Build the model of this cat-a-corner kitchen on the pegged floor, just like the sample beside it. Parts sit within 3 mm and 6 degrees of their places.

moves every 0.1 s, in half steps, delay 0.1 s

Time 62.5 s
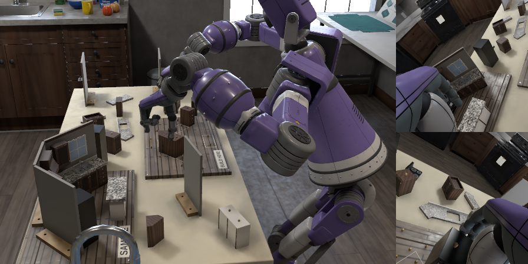C526 R477666664501600501401501516045t514516624i524575625m506575625r490543556e561612709 L476636525500600500585500447040t515491624i515416626m506456574r490460566e550622475

R480506396498460500500t502522496e450502465
R485512413498474500500e454502464
R491524441498486500500e466510472
R494540467
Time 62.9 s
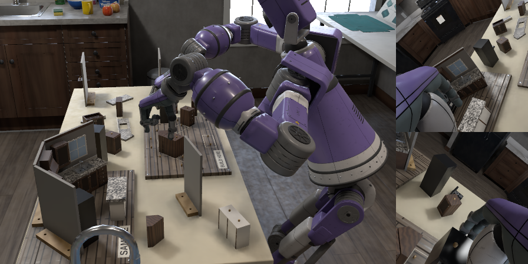C526 R473668642501600501401501488045t515516624i524575625m506575625r490543556e549613701 L476636525500600500585500447040t515491624i515416626m506456574r490460566e550622475

R497562486
R500572498500500500500
R500562500
R500538500
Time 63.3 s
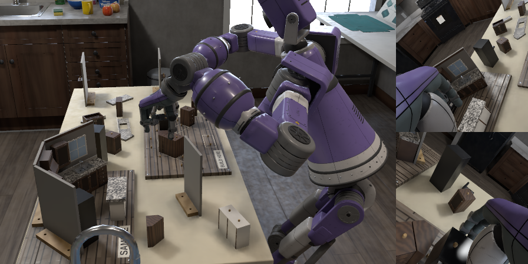C526 R472682639501600501401501487045t515516624i524575625m506575625r490543556e546620698 L476636525500600500585500447040t515491624i515416626m506456574r490460566e550622475

R500516500
hold
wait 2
R498500498500500502500
R497500494500502502500
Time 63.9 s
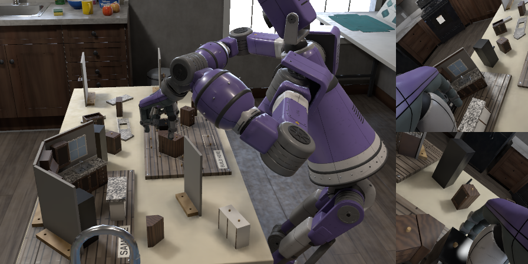C526 R472685639501600500401501487045t515516624i524575625m506575625r490543556e546623698 L476636525500600500585500447040t515491624i515416626m506456574r490460566e550622475

R497502493
R497502493
R497506494
R500508498
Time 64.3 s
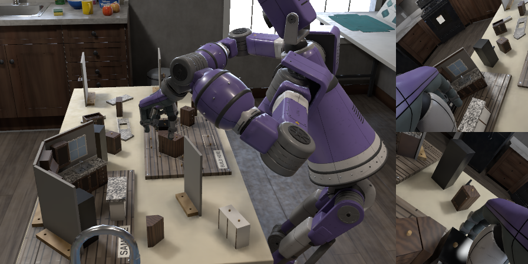C526 R471686638500600501401500488045t515516624i524575625m506575625r490543556e545623697 L476636525500600500585500447040t515491624i515416626m506456574r490460566e550622475

R502510500e498498498
R500510500
R500510500
R500508500
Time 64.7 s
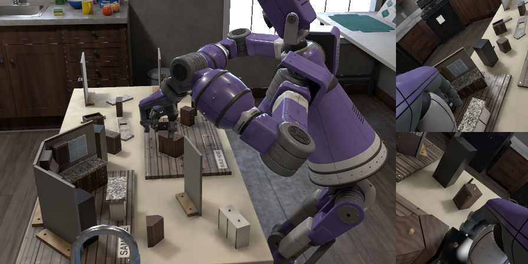C526 R471688638500600501401500488045t515516624i524575625m506575625r490543556e544624696 L476636525500600500585500447040t515491624i515416626m506456574r490460566e550622475

R500506500
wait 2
Rt501511499i499494500m500494499 Lt500503500i500497500
R502500500t499500500i500499500m500499500
Rt500499500i500501500m500501500
R500500500t500499500i500502500m500502500 L500500498
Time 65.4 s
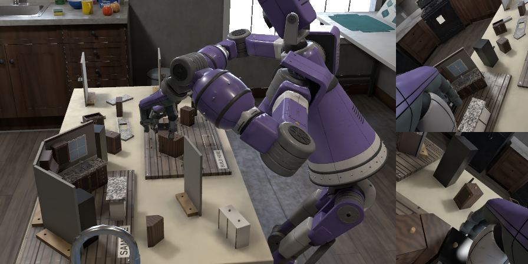C526 R471689637500600501401500488047t515514624i523576625m506576625r490543556e544624696 L476636525500600500585500447044t515493624i515413626m506456574r490460566e550622475

R500490500t500498500i500502500m500502500 L498506490500502500500
R500478500t500498500i500503500m500503500 L497514482500508500500
R500468502t500493500i500508500m500508500r500498504 L493532475500518500500
R503462504t500495500r500499505 L492550467500528500500
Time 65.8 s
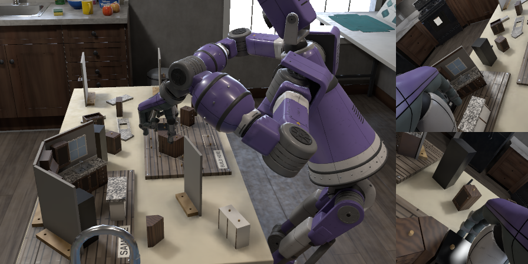C526 R471686638500600500401500488052t515512624i523579625m506579625r490543556e545623697 L475638522500600500582500443044t515494624i515413626m506456574r490460566e551622475

R512460512500502500500r500499505 L491560465500534500500
R525460526r500499505 L491564465500538500500
R546458548500504500500r500499505e551470545 L492566467500540500500e496510503
R563456565500506500500r500499504e569468552 L492566467500538500500
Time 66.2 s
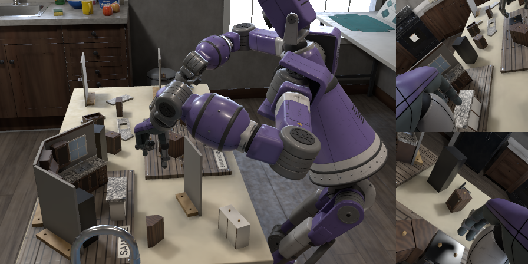C526 R476677642500600501401500489063t515508624i523585625m506585625r490541563e548619700 L473651514500600500564500423044t515494624i515413626m506456574r490460566e554623474

R576454577500508500500e591472560 L491566465500540500500
R581454582500510498500e600476554 L493568465498540500500
R581454584500510498500 L492570467498542502500
R579456583500510498500 L492568469498540502500
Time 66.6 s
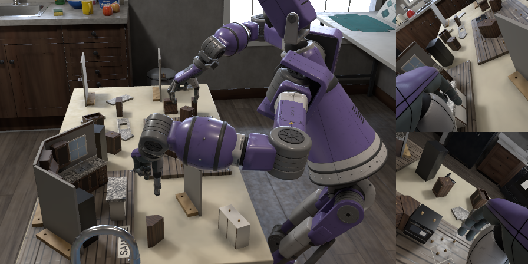C526 R492666658499600500400499496063t515507624i523585625m506585625r490540566e567613712 L471666507500600500539500408044t515494624i515413626m506456574r490460566e550624475

R581458584500510498500 L492570469498536500500
R583456582500510498500 L493564473500528500500
R581456582502510498500 L497548482500516500500
R584456586502510498500 L498534492
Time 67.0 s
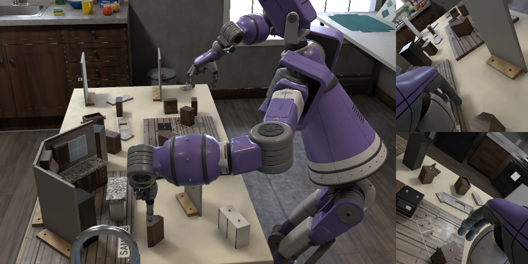C526 R510657676499600500400499504063t515507624i523585625m506585625r490540566e593611719 L470681501501600501515501401044t515494624i515413626m506456574r490460566e542622477

R583456584500510498500 L500518500
R581456584500510500500
R581456584500510500500 L500500500
R581456584500510498500e588524473
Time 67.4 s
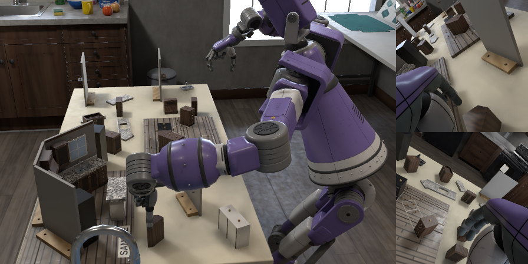C526 R529647694499600500401499511063t515507624i523585625m506585625r490540566e620614717 L470684500500600500514500401044t515494624i515413626m506456574r490460566e540621477

R581456584500510498500e572528472
R581458584500510498500e561526470
R574464578500508498500e546520473
R564474569500506498500e535520479
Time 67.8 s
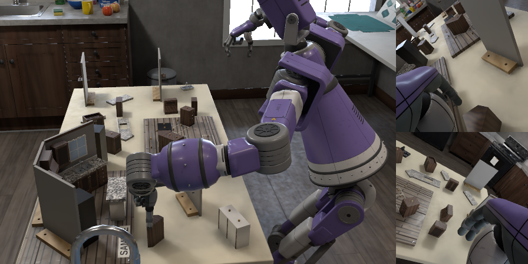C526 R547638712499600500402499519063t515507624i523586625m506585625r490540566e637619710 L470684500500600500514500401044t515494624i515413626m506456574r490460566e540622477

R546488550
R528498529
R512500512502502500500
R503500504
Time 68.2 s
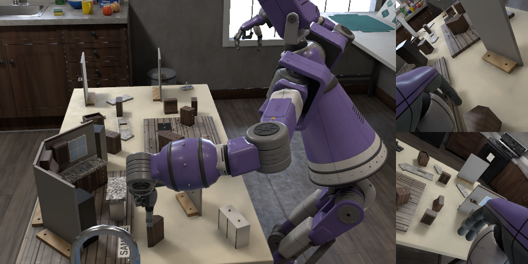C526 R556635722500600500402500520063t515507624i523586625m506585625r490540566e643623706 L470684500500600500514500401044t515494624i515413626m506456574r490460566e540622477

hold
hold
L500508500t500497500i500501500
L500516498t500495500i500504500
L500526498
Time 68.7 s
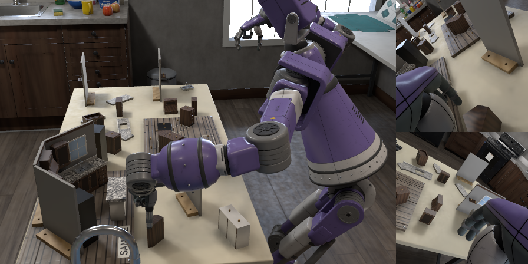C526 R556635722500600500402500521063t515507624i523586625m506585625r490540566e643623706 L470685500500600500514500401044t515493624i515413626m506456574r490460566e540622477

L500530500t500496500i500504500
L500526500t500496500i500504500
L500518500i500505500
L500510500t500497500
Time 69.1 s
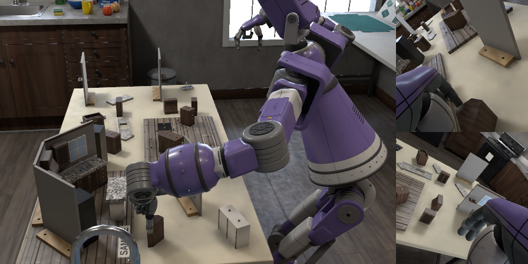C526 R556635722500600500402500521063t515507624i523586625m506585625r490540566e643623706 L469691500500600500514500401036t515488624i515418626m506456574r490460566e539622478

L500504500t500497500i500505500
Lt500496500i500505500
Li500506500
Lt500496500i500503500
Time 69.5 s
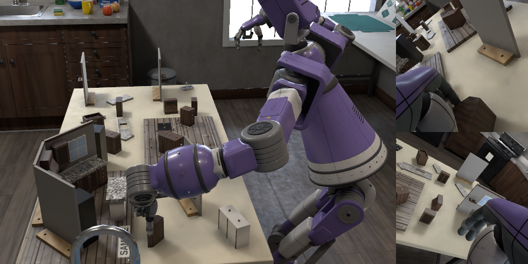C526 R556635722500600500402500521063t515507624i523586625m506585625r490540566e643623706 L470692500500600500514500401030t514484624i515423626m506456574r490460566e538622478

Lt501496499i501505499
Lt502488498i502513497m500500498r500499498
Lt502480496i503521495m500500497r500500497
Lt501478496i502521495m500500497
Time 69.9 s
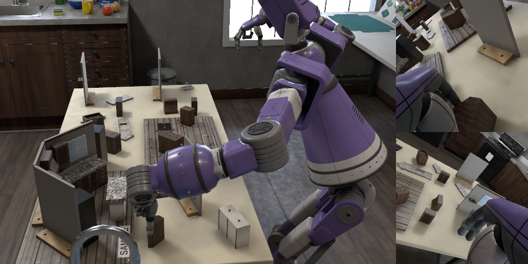C526 R556635722500600500402500521063t515507624i523586625m506585625r490540566e643623706 L470692500500600500514500401027t515483624i515426625m506456573r490460565e538622478

Lt501477495i502521495m500500497r500500497
L500498500m500500497r500500497
L500492500t502478495m500500497
L500486500m500500497r500500497
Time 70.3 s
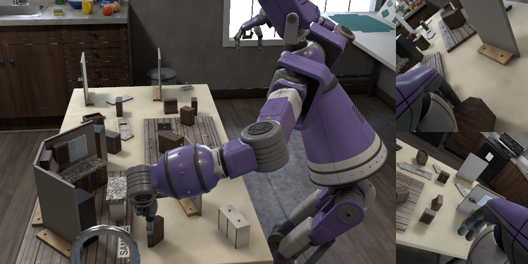C526 R556635722500600500402500521063t515507624i523586625m506585625r490540566e643623706 L470692500500600500514500401026t515482624i515426625m506456569r490460561e538622478

L500474500
L500468500i503522495m500500497r500499497
L500472500
L500480502m500500497r500499498
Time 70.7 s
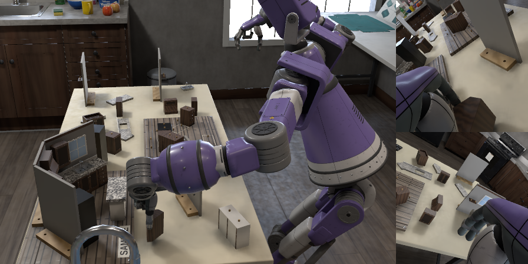C526 R556635722500600500402500521063t515507624i523586625m506585625r490540566e643623706 L470686500500600500514500401026t515482624i515426625m506456566r490459558e540622477

hold
hold
Lm500499499r500499499
hold
Lr500502501
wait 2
Lr500502501
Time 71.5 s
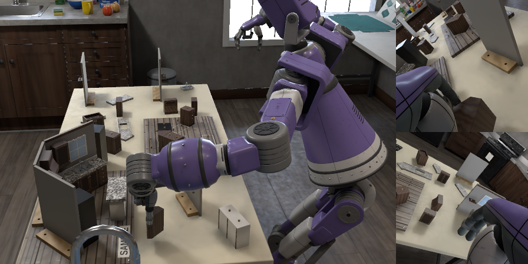C526 R556635722500600500402500521063t515507624i523586625m506585625r490540566e643623706 L470684500500600500514500401027t515482624i515426625m506455563r490461558e540621477

Lr500502501
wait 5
L500484500
L499464504500498500500e508506498
L499436515500494500500e516508497
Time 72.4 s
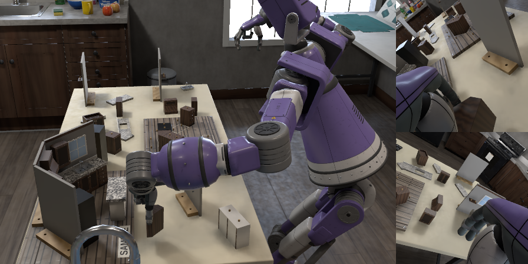C526 R556635722500600500402500521063t515507624i523586625m506585625r490540566e643623706 L470682500500600500514500401027t515482624i515426625m506455563r490462559e541621477

R500500500 L500414531500488500500e515504495
L502412553500478500500e517500495
L502426575500472498500e516504497
L499444592500468500500
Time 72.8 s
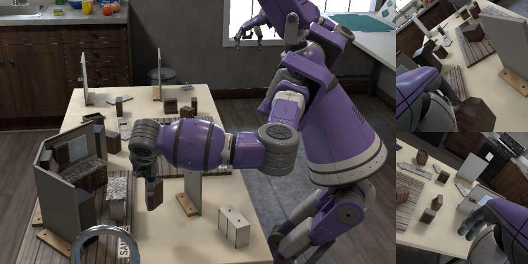C526 R556635722500600500402500521063t515507624i523586625m506585625r490540566e643623706 L470665509500600500527500404027t515482624i515426625m506455563r490462559e544623476

L498464598502468500500
L501478602502468498500
L501488602502468498500
L500494596502470500500
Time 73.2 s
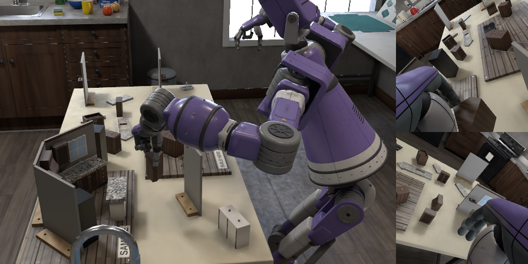C526 R556636722500600500402500521063t515507624i523586625m506585625r490540566e643622706 L470658531501600499549499413027t515482624i515426625m506455563r490462559e544622476

L501500589502474500500
L500500586504474499500
L500500586502474500500
L499500582502474500500
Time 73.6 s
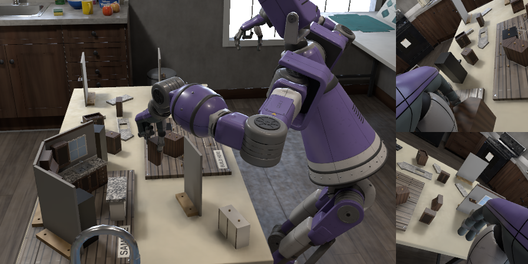C526 R556635722500600500402500521063t515507624i523586625m506585625r490540566e643622706 L470657550501600500566500425027t515482624i515426625m506455563r490462559e537618478

L499500582502474500500
L501498581502474500500
L502498583502474500500
L500500586502474500500e422472552
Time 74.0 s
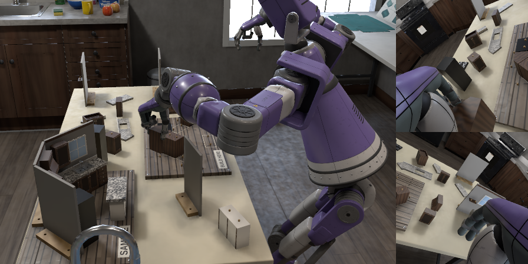C526 R556635722500600500402500521063t515507624i523586625m506585625r490540566e643622706 L470657568501600501579500438027t515482624i515426625m506455563r490462559e524614484

L499502590500474500500e417466567
L498498596500470502500e414466584
L501500602502468500500e413468600
L501498612502466500500
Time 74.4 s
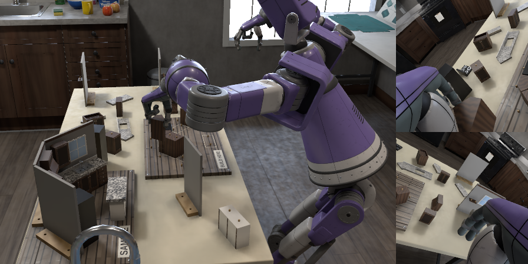C526 R556636722500600500402500521063t515507624i523586625m506585625r490540566e643623706 L470658589501600501590500456027t515482624i515426625m506455563r490462559e506608499

L501500622502462500500
L500502628502462500500
L500502626502462502500e457480661
L502506628502462502500
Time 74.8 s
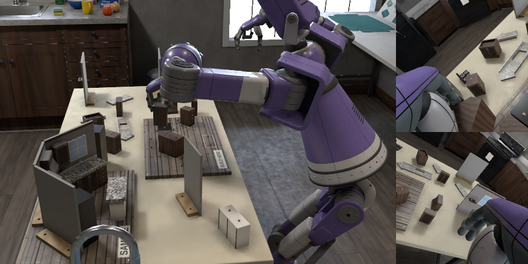C526 R556635722500600500402500521063t515507624i523586625m506585625r490540566e643623706 L470658616501600503599500483027t515482624i515426625m506455563r490462559e490603530

L503510624500464502500
L504526617500470500500
L503540601502480500500e514522617
L501556567502490502500
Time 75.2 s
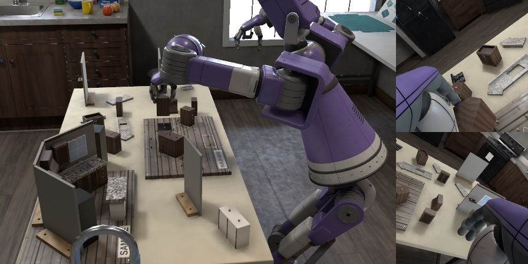C526 R556636722500600500402500521063t515507624i523586625m506585625r490540566e643623706 L471662642500600503600500508027t515482624i515426625m506455563r490462559e488603564

L500568533500496502500
L500582512
L498580502
L500562500
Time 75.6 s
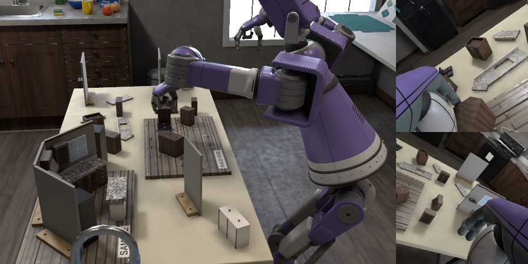C526 R556636722500600500402500521063t515507624i523586625m506585625r490540566e644622706 L471678649499600502599500512027t515482624i515426625m506455563r490462559e490612577

L500540498e500516502
L500516498
hold
L500500500
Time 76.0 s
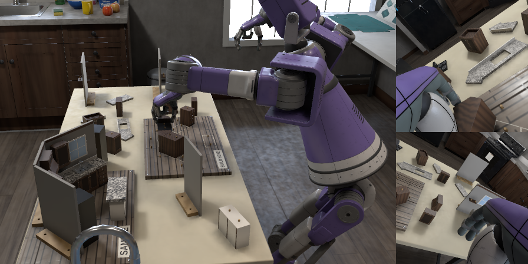C526 R556636722500600500402500521063t515507624i523586625m506585625r490540566e643622706 L471685649499600503599500512027t515482624i515426625m506455563r490462559e490617578

L500500500
hold
L499500496
L497502493502500500500
L497502493
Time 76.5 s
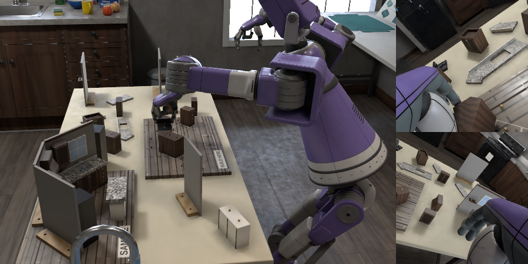C526 R556636722500600500402500521063t515507624i523586625m506585625r490540566e643622706 L471685648499600503599500512027t515482624i515426625m506455563r490462559e490617577

L497502493500502502500
L497506496
L500508498500500500500
L500510500
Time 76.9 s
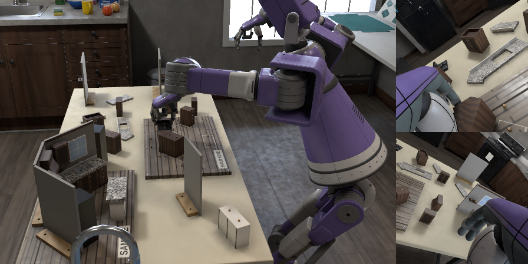C526 R556636722500600500402500521063t515507624i523586625m506585625r490540566e643622706 L470686647499600504599501511027t515482624i515426625m506455563r490462559e489617575

L500510500
L500510500
L500510500
hold
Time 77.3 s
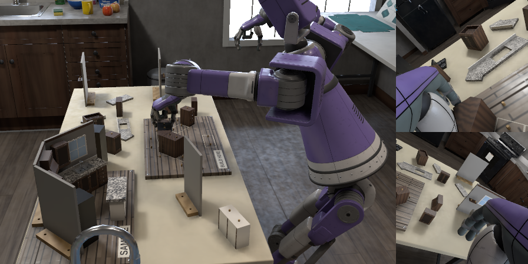C526 R556636722500600500402500521063t515507624i523586625m506585625r490540566e643622706 L470689647499600504599501511027t515482624i515426625m506455563r490462559e489619576

hold
Lt501489498i501511498
L500502500t500501500i500501500
Li500499500
L500500500t500501500i500499500
L500494500t500502500i500498500
L500484500t500502500i500498500
L500468500t500508500i500492500m500501504r500499503
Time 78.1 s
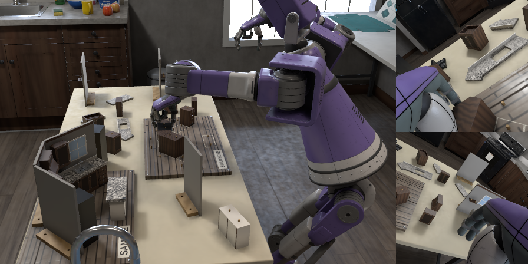C526 R556636722500600500402500521063t515507624i523586625m506585625r490540566e643622706 L470688647499600504599501511030t514484624i515423625m506455563r490462559e489619576

L500458500t500506500m500502507r500499504
L500464500m500501509r500499505e499474496
L500476500r500499504
L500488500t501500500m500499504r500499503
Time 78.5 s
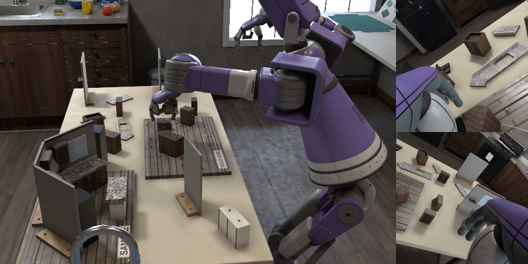C526 R556636722500600500402500521063t515507624i523586625m506585625r490540566e643622706 L470681647499600504599501511039t514491624i515416625m506457569r490461562e489614575

Lm500500502r500499502
Lm500500502
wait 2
Lt500502500i501497500m500500504
Lt500509501i503490501m499495522
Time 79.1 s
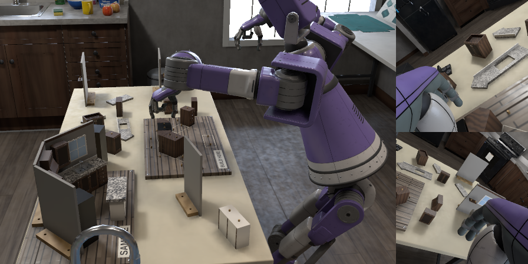C526 R556636722500600500402500521063t515507624i523586625m506585625r490540566e643622706 L470679647499600504599501511040t515491624i515416625m506457574r490460566e489613575

Lt500516500i505486500m498472543
Lt500518499i506483499m498448545
Lt500513498i506488498m498449528
Lm503464508
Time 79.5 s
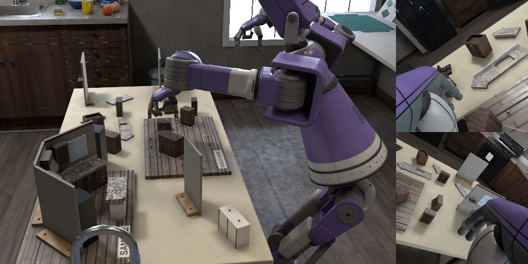C526 R556636722500600500402500521063t515507624i523586625m506585625r490540566e643622706 L470679647499600504599501511074t515506624i520401626m504433617r490460566e489613575

Lm502482500
hold
hold
hold
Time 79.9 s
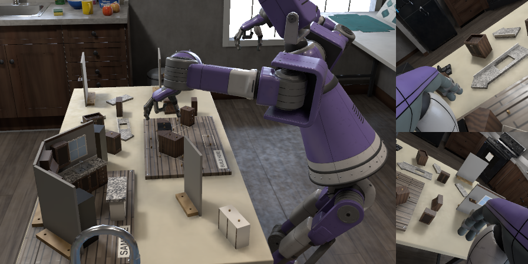C526 R556636722500600500402500521063t515507624i523586625m506585625r490540566e643622706 L470679647499600504599501511096t515512623i524394624m506395625r490460566e489613575

hold
L498498498t500498501i500503501m500501500
L487494494500502500500t500489501i500509501m500506500
L473492489500506500500t500483501i500514501m500512500
L451494479500516500500i500512500m500512500
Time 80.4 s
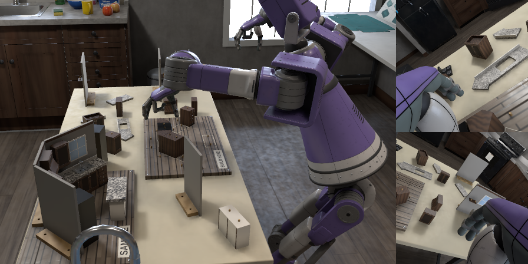C526 R556636722500600500402500521063t515507624i523586625m506585625r490540566e643622706 L468678646499600504600501510092t515506624i524401626m506398625r490460566e489613574

L429498471498526500500t500495500i500504500m501512500
L414500464498536500500t500497500i500504500m501505500
L405500459498542498500i500501500m501500500e492496434
L409502458498540498500t500493500i500503500m499500500e494498448
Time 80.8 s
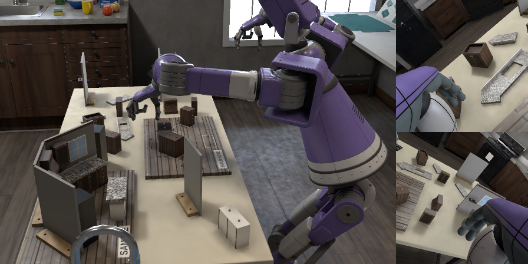C526 R556636722500600500402500521063t515507624i523586625m506585625r490540566e643622706 L452678639500600502599500487071t515496624i524410626m507410625r490460566e486613563

L416502463498538500500t500499500m500502500
L422504466498534502500t500496500i500502500
L429506471500530502500t500502500m500502500
L440514475500524500500
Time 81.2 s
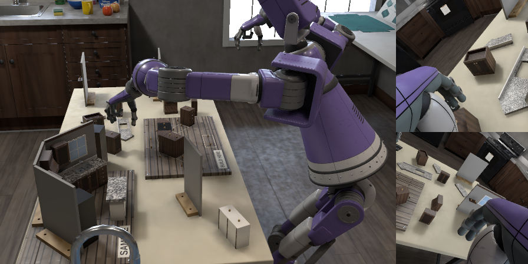C526 R556635722500600500402500521063t515507624i523586625m506585625r490540566e643623706 L434679632500600500592500461065t515492624i524412626m507411625r490460566e485614554

L451520479498518500500
L471524487498510502500
L489522496500504502500t500501500
L498514498
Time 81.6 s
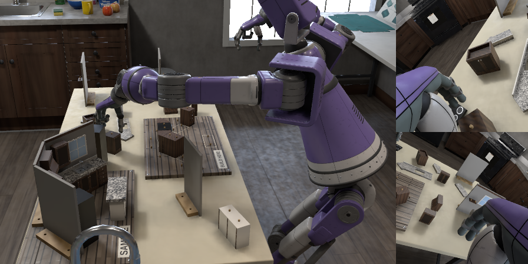C526 R556636722500600500402500521063t515507624i523586625m506585625r490540566e643623706 L425683628500600500587500451067t515493624i524412625m506412625r490460566e485618554

hold
hold
hold
L502508500t500495500i500505500m500505500
L502518500
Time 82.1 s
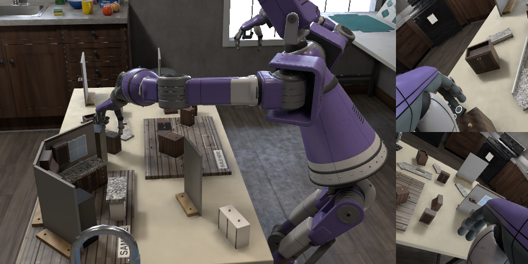C526 R556636722500600500402500521063t515507624i523586625m506585625r490540566e643623706 L425684628500600500587500451067t515494624i524412625m506412625r490460566e485619554

L500528500t500495500m500505500
L500532500t500495500i500505500m500505500e501512506
L500528502i500505500m500505500e502508508
L500520502t500496500i500505500m500505500
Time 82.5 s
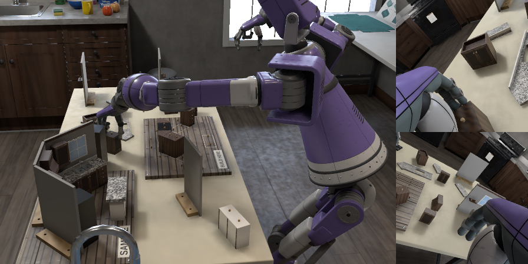C526 R556636722500600500402500521063t515507624i523586625m506585625r490540566e643623706 L425690628500600500587500451054t515488624i524419625m506419625r490460566e486622554

L500510500t500496500i500505500m500505500
Lt500496500i500505500m500505500
Lt500496500i500505500m500505500
Lt499500500i500501500m500501500
Lt500491499i500503499m500503499r500500499
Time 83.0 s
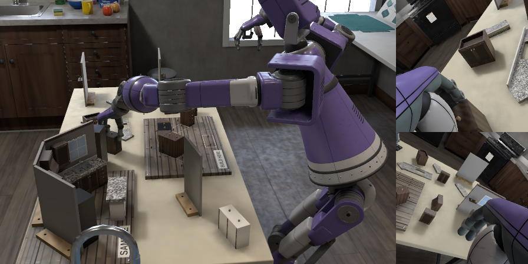C526 R556636722500600500402500521063t515507624i523586625m506585625r490540566e643622706 L425692628500600500587500451045t515484624i524425626m506425626r490460566e486623555

Lt501483497i499507499m500507498r500500497
Lt502477495i499510498m500510497
Lt502479496r500500497
Lt502478496i499513498m500512497r500500497
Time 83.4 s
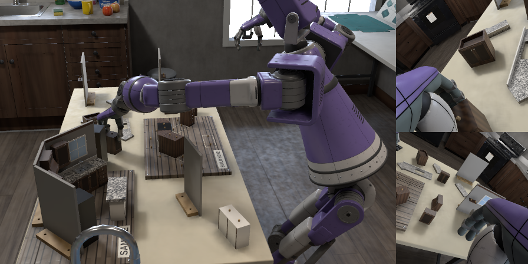C526 R556636722500600500402500521063t515507624i523586625m506585625r490540566e643623706 L425692628500600500587500451042t515482624i524425625m506425625r490460563e486623555

hold
Lr500500497
L500494500t502478495i499511498m499511497r500499497
L500486500
